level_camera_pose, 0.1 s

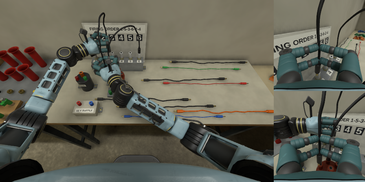R -157 382 421, -48 1 88, 88 0 48, 1, tips 19 -8 109, 19 9 109, -19 9 109, -19 -8 109. L -139 363 554, 77 1 64, 64 0 -77, 0, tips 19 8 109, 19 -9 109, -19 -6 108, -19 7 108. Base. Head 0 57. Camera 572, 0 84 54, 100 0 0
R461595355452501588588500548001t500500500i500500500m500500500r500500500 L465591388577501564564500423000t500500500i500500500m500500500r500500500 B500500500 E500500

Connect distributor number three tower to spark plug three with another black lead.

R460598358451500587587500549000t500510492i500485488m500485488r500514488 L468591390577500564564500423000t500491493i500515488m500512489r500487489 E499500
